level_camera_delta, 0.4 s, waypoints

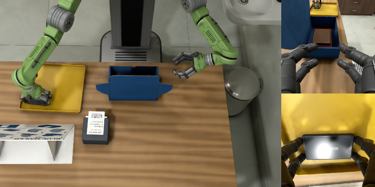R -448 1561 634, 0 100 0, 100 0 -10, 97, tips 18 -55 147, 18 57 147, -18 57 146, -18 -56 146. L 231 1427 757, -88 47 -2, -1 1 100, 40, tips 18 28 146, 18 -28 147, -18 -28 147, -18 28 147. Base. Camera 2399, 4 92 40, 100 -4 0

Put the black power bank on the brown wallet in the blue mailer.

R500498500500499500482t500525500i500458496m500457496r500543495 L500500500500500500500t500500500i500500500m500500500r500500500
